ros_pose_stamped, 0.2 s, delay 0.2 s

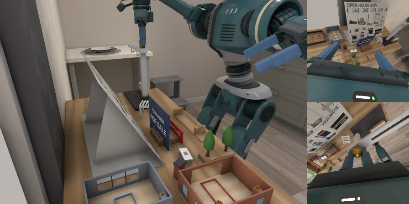R 454 -47 286, -1 2 -100, -39 -92 -1, 27. L 356 431 302, 69 -48 -54, -55 -84 3, 110. Base. Camera 722 765 394, -33 -86 -40, -93 36 -1
right_pose: {position: {x: 0.4541, y: -0.0472, z: 0.2862}, orientation: {x: -0.980, y: 0.198, z: 0.008, w: 0.009}}
right_gripper: {position: 0.0272}
left_pose: {position: {x: 0.3560, y: 0.4313, z: 0.3017}, orientation: {x: 0.844, y: -0.243, z: 0.454, w: 0.151}}
left_gripper: {position: 0.1100}
base: {forward: 0.0000, left: 0.0000, turn_left: 0.000}

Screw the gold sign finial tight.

right_pose: {position: {x: 0.4543, y: -0.0484, z: 0.2861}, orientation: {x: -0.824, y: 0.566, z: 0.009, w: 0.002}}
right_gripper: {position: 0.0004}
left_pose: {position: {x: 0.3560, y: 0.4311, z: 0.3021}, orientation: {x: 0.844, y: -0.243, z: 0.454, w: 0.151}}
base: {forward: -0.0001, left: -0.0001, turn_left: 0.000}
